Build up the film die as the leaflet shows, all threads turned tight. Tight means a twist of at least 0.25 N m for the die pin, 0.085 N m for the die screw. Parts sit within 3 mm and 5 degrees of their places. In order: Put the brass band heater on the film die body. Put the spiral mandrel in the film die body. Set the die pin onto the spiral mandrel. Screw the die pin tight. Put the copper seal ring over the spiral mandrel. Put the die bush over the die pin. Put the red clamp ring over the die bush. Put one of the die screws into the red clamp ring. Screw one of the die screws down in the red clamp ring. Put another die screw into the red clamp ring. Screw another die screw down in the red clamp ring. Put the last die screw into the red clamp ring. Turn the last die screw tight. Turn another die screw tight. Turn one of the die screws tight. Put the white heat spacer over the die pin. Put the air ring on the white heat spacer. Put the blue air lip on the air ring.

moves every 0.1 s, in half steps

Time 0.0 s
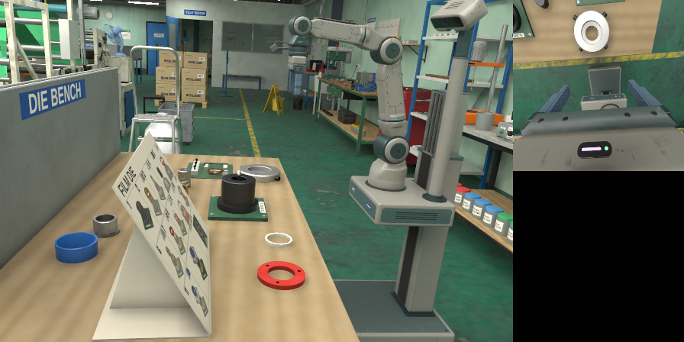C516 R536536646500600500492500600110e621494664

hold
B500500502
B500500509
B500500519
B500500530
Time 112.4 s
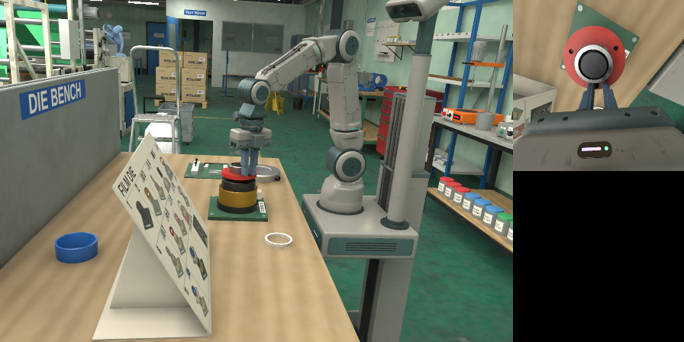C516 R498586541499600499583501556015e564493591

R477500500
R488500480
R505500474
R518500484
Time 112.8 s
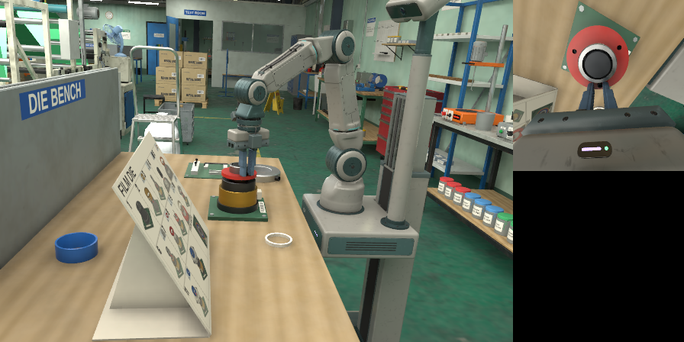C516 R498586539500600501583499555015e560494590

R523500503
R512500520
R495498526
R482500516
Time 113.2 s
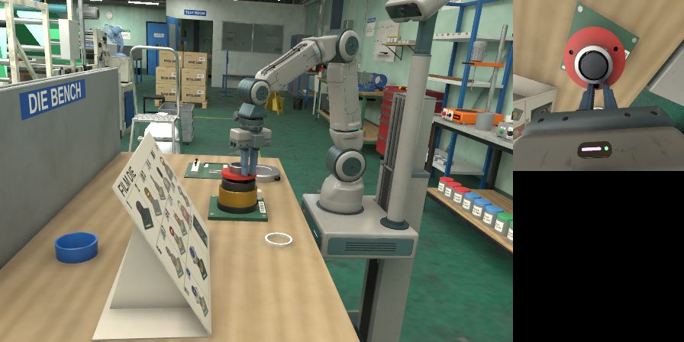C516 R498586541499600499583501556015e564493591

R477500497
R488500480
R505500474
R518500484
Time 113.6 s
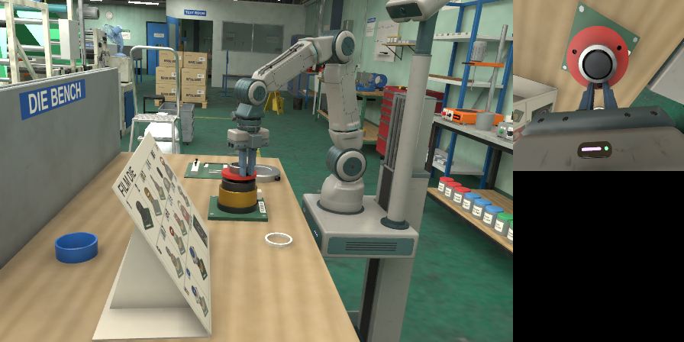C516 R498586539500600501583499555015e560494590

R524500501
R512500520
R496498528
R491500518
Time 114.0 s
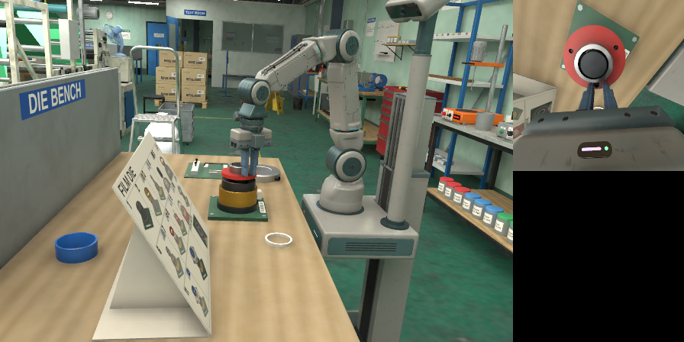C516 R498586541499600499583501556016e564493590

R494500501
R499500492
hold
hold
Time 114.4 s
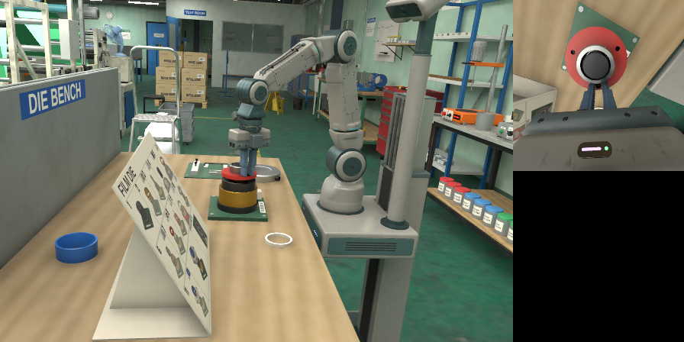C516 R498586540500600500583500555014e562494590

hold
hold
R500496500
R500478500
R499458502500500500513
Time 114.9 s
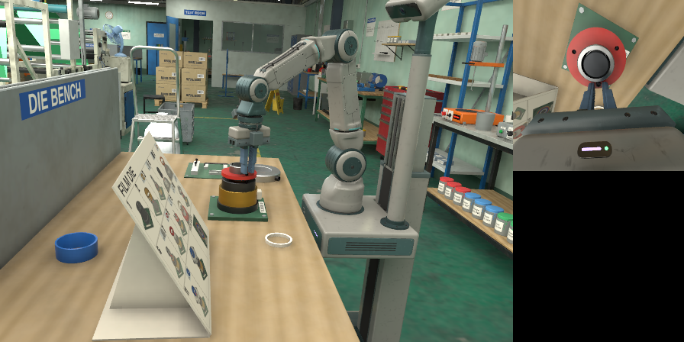C516 R498583540500600500583500555014e563494590

R493450515500498500500
R484454533500496500500
R471468564500494500500
R460480588500492500500
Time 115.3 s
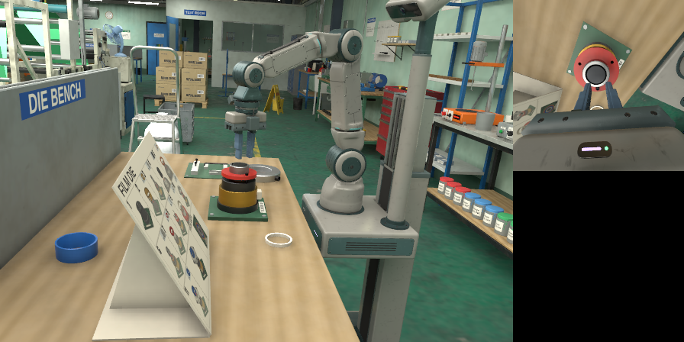C516 R493575549499600500581501558027e566493592

R451492602500490500500
R450500603500488500500
R450508603501486498500
R452510604500484500500
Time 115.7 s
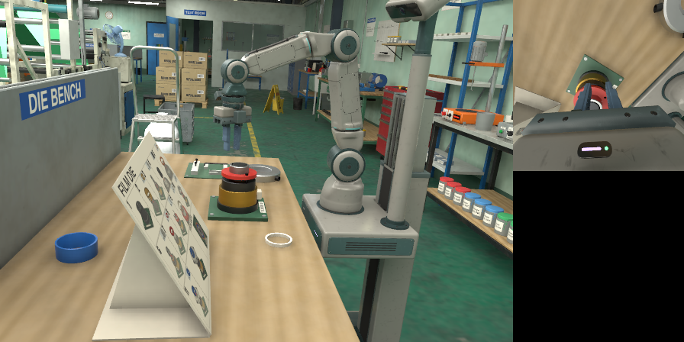C516 R483575570500600500576500565027e565493595

R450512603502484501500
R450514603502484501500
R450518603500484500500e459510529
R452520604500484500500
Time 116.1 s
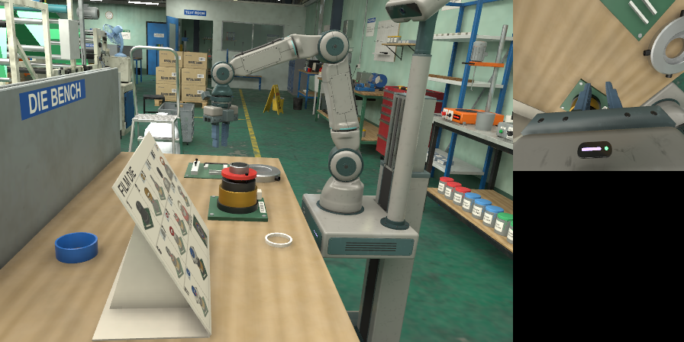C516 R473578592500600499568500574027e558494599

R452520604502484501500
R453522600502482501500
R453524600500482500500
R451526602500484500500
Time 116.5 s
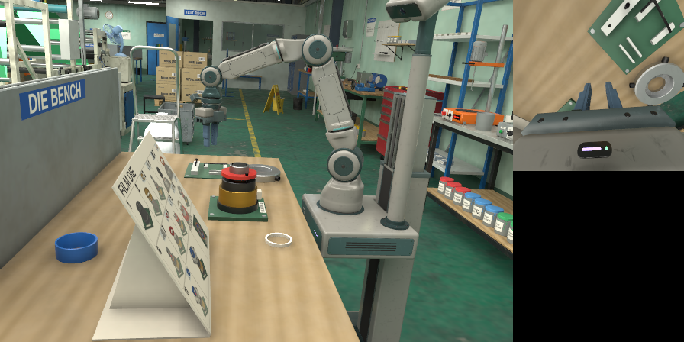C516 R463583613500600500558500582027e548498606

R450528600502486501500
R453532600502486501500
R454536598500486500500
R455540597500488500500
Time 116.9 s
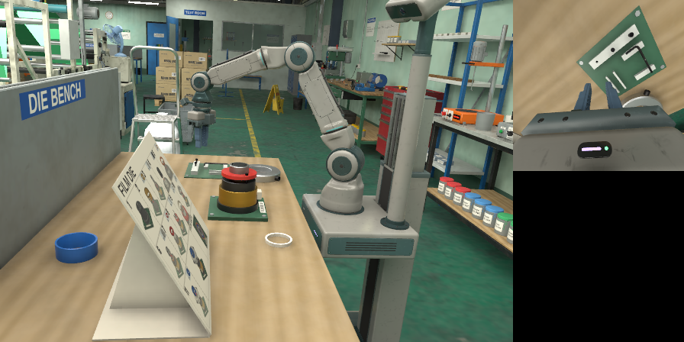C516 R453590634501600500549500587027e536504615

R457546588502490501500
R464552576502492501500
R478550548502494501500
R490542523
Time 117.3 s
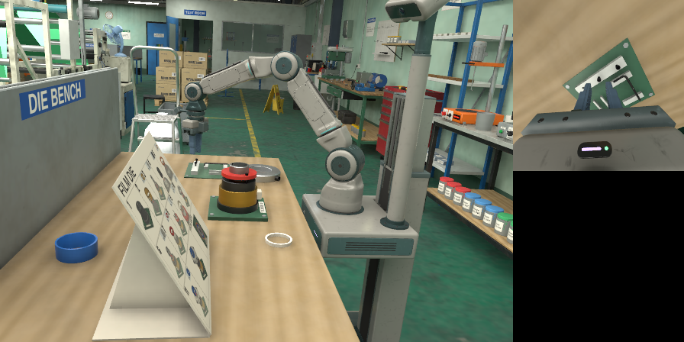C516 R447600647501600500544499590027e527513623

R496522505
hold
R500500500
hold
